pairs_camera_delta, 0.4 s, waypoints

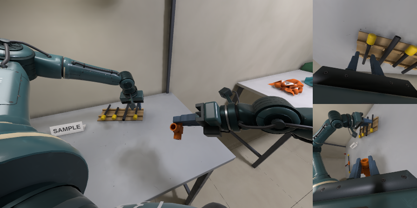R 74 55 349, -77 17 62, 62 41 66, 22. L -116 21 631, 6 58 81, -100 6 3, 33. Base. Camera 448, 0 -81 -58

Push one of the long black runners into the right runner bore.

R: position x=+0 y=+0 z=+1 grip=-22 | L: position x=-6 y=+25 z=+28 rotation rx=-0.1 ry=-0.7 rz=-0.5 grip=-31 | base forward=+0 left=+0 turn_left=+0.0
